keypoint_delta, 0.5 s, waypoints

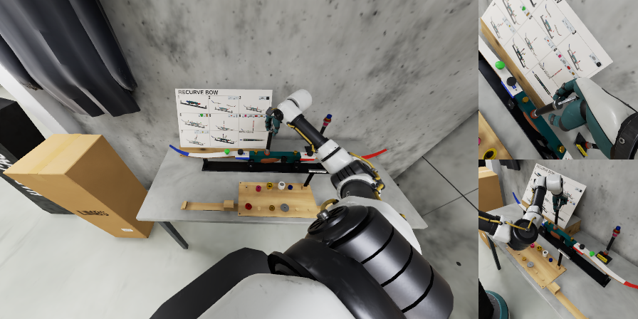R 158 474 629, 0 100 0, -36 0 93, 32, tips 16 25 125, 24 70 126, 7 74 126, -10 40 66, -21 39 59. Base. Head -34 47. Camera 756, 0 73 68, 100 0 0

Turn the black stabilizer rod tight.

R494500509500499503504500495t500500500i499498499m500495499r500501500l500500500 B500500499
